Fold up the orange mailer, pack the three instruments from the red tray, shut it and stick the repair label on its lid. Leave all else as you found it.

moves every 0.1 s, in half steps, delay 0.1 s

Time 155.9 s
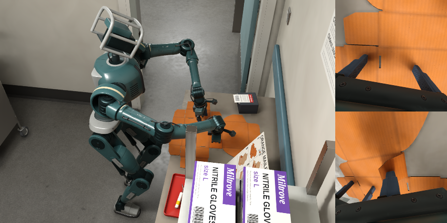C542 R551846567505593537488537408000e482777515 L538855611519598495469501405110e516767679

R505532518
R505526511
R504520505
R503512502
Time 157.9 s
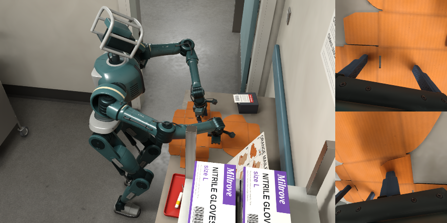C542 R551851571505593537488537408000e484781519 L538855611519598495469501405110e516767679

R498470477
R498468470497500501500
R498470463493498503500
R497478457486498503500
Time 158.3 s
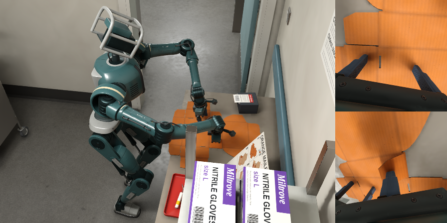C542 R551844566505593536488536408000e482777514 L538855611519598495469501405110e516767679

R496484452482500502500
R496494449478502504500
R497500450476500503500
R499504468483500503500
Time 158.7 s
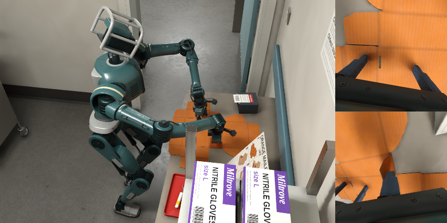C542 R550840557503597524488525404000e481772512 L538855611519598495469501405110e516767679

R501502488
hold
hold
hold
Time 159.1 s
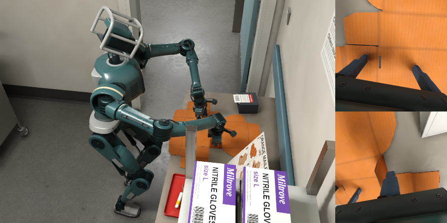C542 R549840553502598517488517402000e481771512 L538855611519598495469501405110e516767679

hold
R503506499
hold
R503506499
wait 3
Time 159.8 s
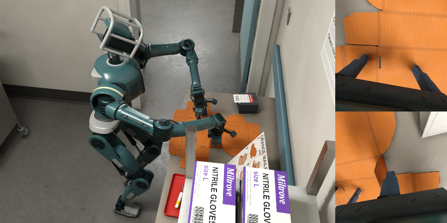C542 R549841552502598517488517402000e481771512 L538855611519598495469501405110e516767679

R467504509496500492500
R430504518492500487500e458472441
R410502524492502483500e453468437
R409502528492502483500
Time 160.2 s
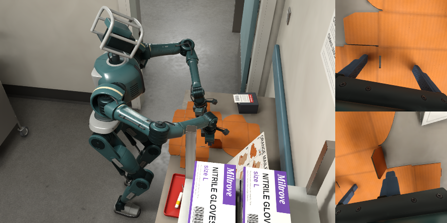C542 R537841555511599513489514402000e475767503 L538855611519598495469501405110e516767679

R408506533492502483500
R410508534491502482500
R412510535489502483500
R411510537491502484500
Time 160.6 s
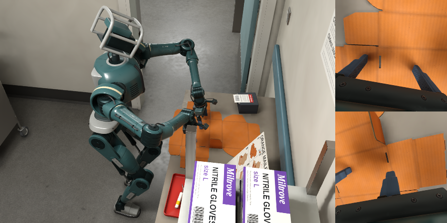C542 R520842561523597507489510401000e470764498 L538855611519598495469501405110e516767679

R412510538492502483500
R412510538492502483500
R412510538491500484500
R413510536489502483500
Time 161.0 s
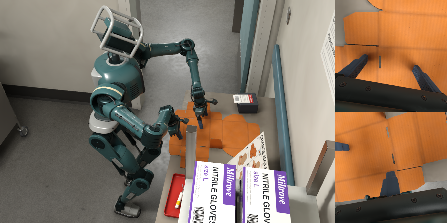C542 R501843569535594501489505401000e470766498 L538855611519598495469501405110e516767679

R417522534489502483500
R424536531491502484500e543562562
R450564522e526566551
R477584509498500496500
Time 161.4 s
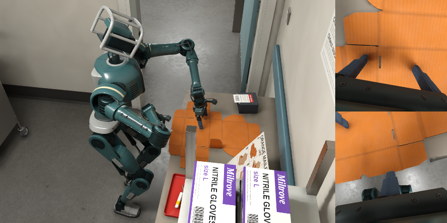C542 R483851576546588494488500401000e479780510 L538855611519598495469501405110e516767679

R510566499
R529528496
R529496496
R517480497
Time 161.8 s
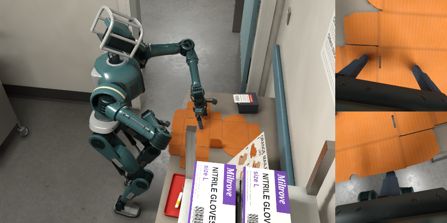C542 R486859576547588494488499401000e478784511 L538855611518598495469501405110e516767679

R510470499502500501500
R513466499
R520462499
R526460498
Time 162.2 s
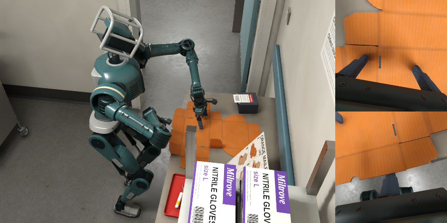C542 R487853575546589494488500401000e478780510 L538855611519598495469501405110e516767679

R534460496
R540462498
R545464497
R549468494
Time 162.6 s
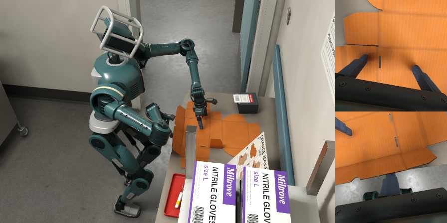C542 R492845575546588494488500401000e478773508 L538855610519598495469501405110e516767679

R555476493
R558486493
R562496491501500503500
R562504491501500506500
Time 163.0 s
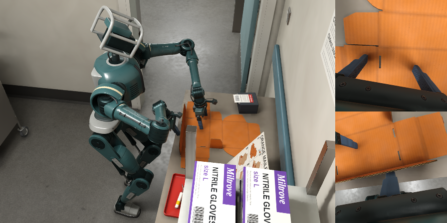C542 R502841574546589494488500401000e477768506 L538855610519598495469501405110e516767679

R559516491502500508500
R553526492502500508500
R545536494502500508500
R537538496502500508500
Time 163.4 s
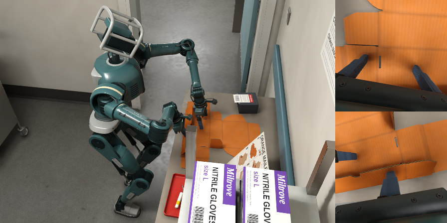C542 R513845572541591495488500401000e477767506 L538855610519598495469501405110e516767679

R527536496500500507500
R525538495
R522540496
R521542497
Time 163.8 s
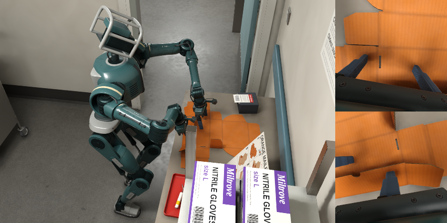C542 R515848572538592495488500401000e478769507 L538855610520598495470501405110e516767679

R519540496
hold
hold
hold
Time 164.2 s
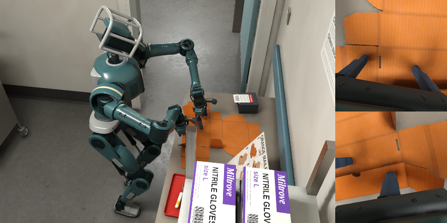C542 R516850572538592495488500401000e478770507 L538855610519598495470501405110e516767679

hold
hold
hold
hold
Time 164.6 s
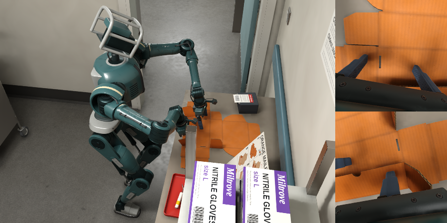C542 R517850572537593495488500401000e478770508 L538855610519598495470501405110e516767679

hold
hold
hold
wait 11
R506510499
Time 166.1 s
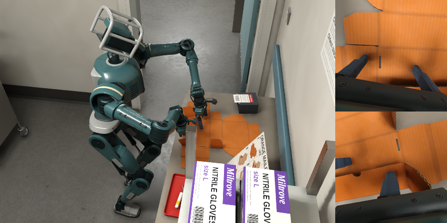C542 R517850572537593495488500401000e478770508 L538855610519598495470501405110e516767679

R503500499
R494486501
R483472503
R473466504
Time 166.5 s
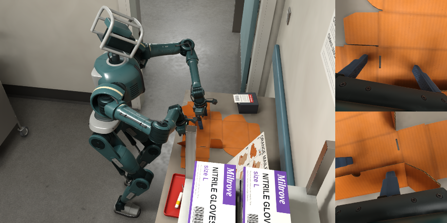C542 R515848572537593495488499401000e478769507 L538855611519598495470501405110e516767679

R465468506
R458476506501500503500
R455484506502500508500
R452492507503500514500e498488499 Le500518500
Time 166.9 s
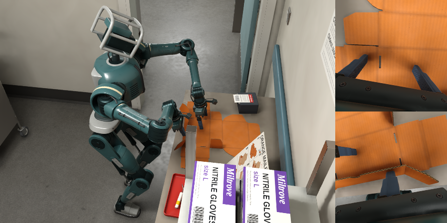C542 R507841573536593496488500401000e477766505 L538855610519598495470501405110e516767679

R453500505503500517500
R469504503501500513500
hold
hold
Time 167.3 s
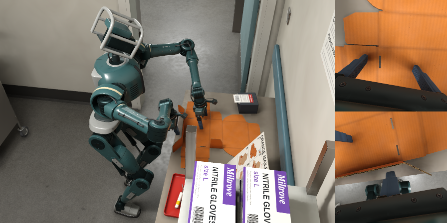C542 R499841574528596497488500401000e476764504 L538855611519598495470501405110e516767679

hold
R479518474502500508500
R457536449503500517500
R456556440503500517500
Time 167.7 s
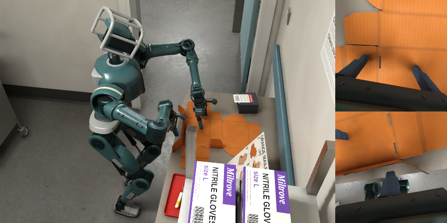C542 R496843571524597497488500401000e475765503 L538855611519598495470501405110e516767679

R473564446501500513500
R499546447
R523518443
R544500448
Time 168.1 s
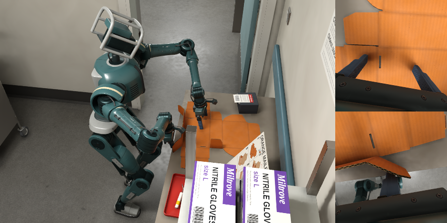C542 R492853559517598498488500401000e466769494 L538855611519598495470501405110e516767679

R557496458
R563494475506500499500e493484493
R563492489514500500500
R562490505524500507500
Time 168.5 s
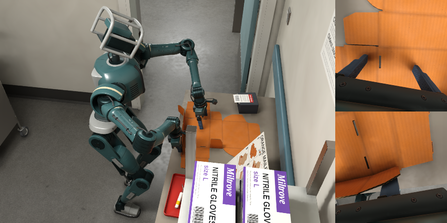C542 R503851552518598501488503401000e462767491 L538855611519598495470501405110e516767679

R559492520529498514500
R555498537524496518500
R544504549517496518500
R530508552508498513500
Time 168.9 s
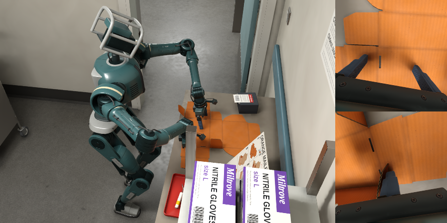C542 R515850557507598518489519402000e464767493 L538855611519598495470501405110e516767679

R518510548
R507512548502500501500
R497512548
R486512546
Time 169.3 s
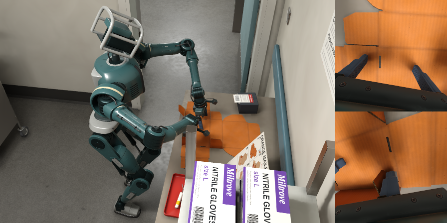C542 R517852567503598521488521403000e472770500 L538855611519598495470501405110e516767679

R479510542
R476510532e511494512
R477508523e509494511
R487506513e504500505
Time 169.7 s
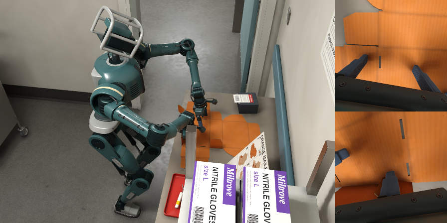C542 R512853575503598521488521403000e475770504 L538855611519598495470501405110e516767679

R495504504
hold
hold
hold
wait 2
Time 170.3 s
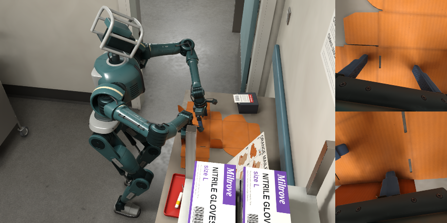C542 R511853576503598521488521403000e476770504 L538855611519598495470501405110e516767679

R503500499
hold
hold
hold
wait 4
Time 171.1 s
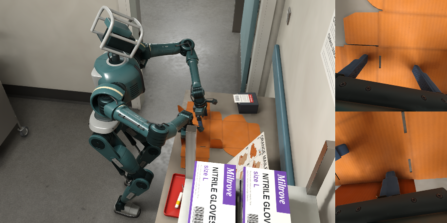C542 R511853576503598521488521403000e476770504 L538855610519598495470501405110e516767679

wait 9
R504502498
R513502492
R524502482
R529504471
R527504463
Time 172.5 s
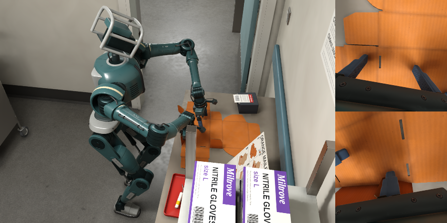C542 R514853574503598521488521403000e475770504 L538855610519598495470501405110e516767679

R520502456
R513502456
R504502457
R496502459
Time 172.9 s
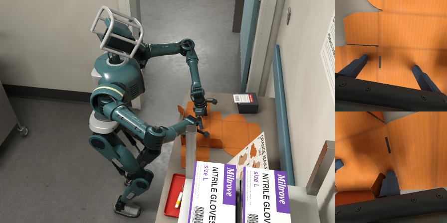C542 R517853565503598521488521403000e472770500 L538855610519598495470501405110e516767679

R488502456499502494500
R483500457497502491500
R487500472498502492500
hold
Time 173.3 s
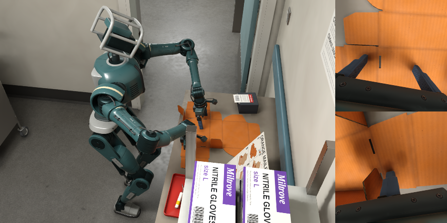C542 R514853556508598520488521403000e466770494 L538855610519598495470501405110e516767679

hold
hold
R535498494486500496500 L491518503
R568494492471500490540 L489500505
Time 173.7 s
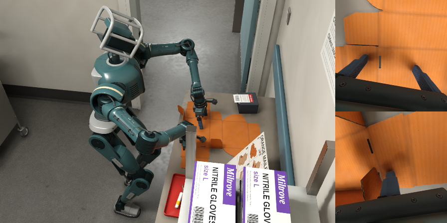C542 R515853556509598519488520403000e464769493 L538855610519598495470501405110e516767679

R579490504467500488540e563478561 L489476505e500498507
R568490524473502489540 L489446505499502502460e496464517
R553492557484502492540 L486416507497498501460
R538498580493500496540 L477404513499494502460
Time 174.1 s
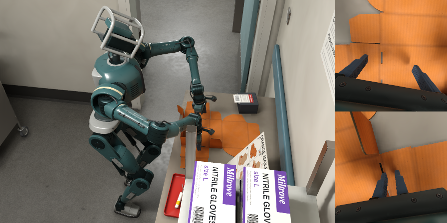C542 R530851558517599499488501401024e476766504 L536847611517598495469500405104e515764681

R518502560498500499540 L453416524499492502460
R506500523500500500540 L428438529500492500460
R500502500502500501540 L408468533502492501460
R500502500502500501540 L398490533502492501460
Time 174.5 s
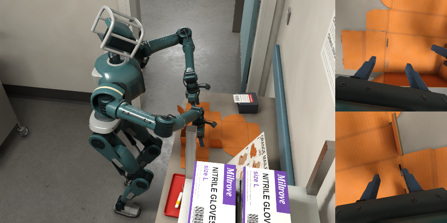C542 R533851568517598497488499401060e483767514 L525831616517598495474500403068e512753689

R500502500500500500540 L396506537502492501460e491490518
R500500500500500500537 L402516535502490501460
L424546531502490501460
L452580525502492501464
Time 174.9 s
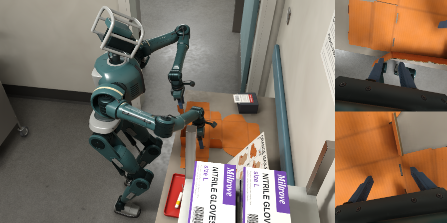C542 R533851568517599498488500401096e483767514 L504833623518598496481500402032e510751694

L479602524500494500500
R500504500 L501600527500496500500
R502514501 L525582538
R500518500 L540526544
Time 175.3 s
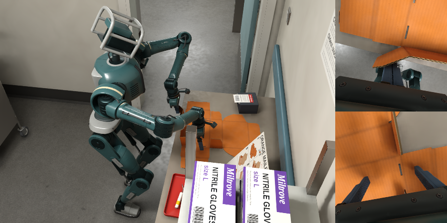C542 R533852568517599498488500401110e482767514 L501852629517598498484500401000e511763694

R497518501 L555498537
R500518500 L565494524497500501500e483478529
R502518501 L567492508493500500500
R499522497 L562488493488500504500
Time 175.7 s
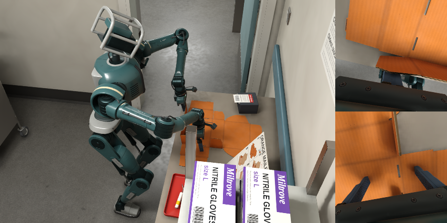C542 R533854569517599498488500401110e483769514 L512853636517598496484499401000e507762702

R499524497 L557488476479500513500
L553488461476502522500
L542494448481502526500
L528502440489504524500
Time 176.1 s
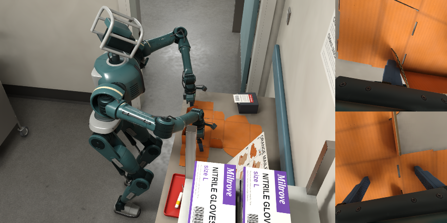C542 R533854569517598498488500401110e483769514 L523850630506598483485484403000e506761705

L513508441494502516500
L501510448
L492510451
L482510452
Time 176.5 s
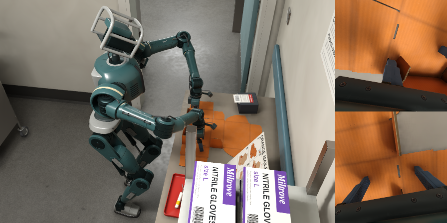C542 R533854569517599498488500401110e483769514 L525852619497598479485479403000e510764696

L473510458e514498461
L467510466e510498471
L468510476
L471508486
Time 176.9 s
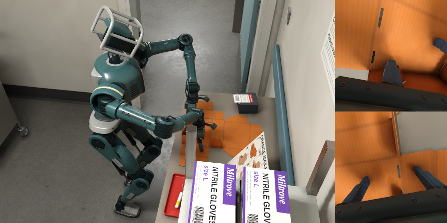C542 R533854569517598498488500401110e483769514 L519853611497598479485479403000e513764689

L481504492
hold
L496504499501502503500
hold
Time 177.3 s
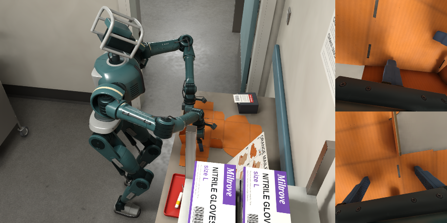C542 R533854569517599498488500401110e483769514 L516854610498598479485479403000e514764687

hold
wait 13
L502504501
L513502506
L526502512
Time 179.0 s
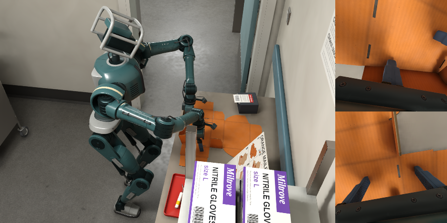C542 R533854569517599498488500401110e483769514 L516854610497598479485479403000e514765687

L534502521
L537502527
L533502534
L527502539
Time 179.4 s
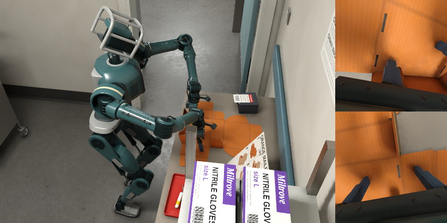C542 R533854569517599498488500401110e483769514 L523854615497598479485479403000e512765692

L517502543
L510502543501500498500
L502502544500498493500
L497500544498498489500e478484543
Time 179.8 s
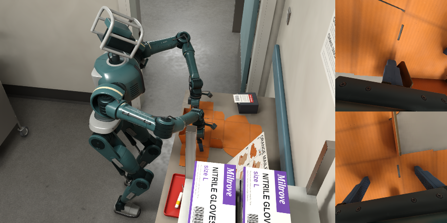C542 R533854569517599498488500401110e483769514 L525854623498598479485479403000e510765697

L497500529498498492500e484486530
hold
L502504501
hold
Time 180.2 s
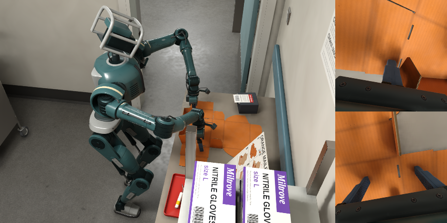C542 R533854569517598498488500401110e483769514 L524854628503598478485479403000e507763703

hold
hold
hold
L504502498
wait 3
R499528497 L539496514511502502500
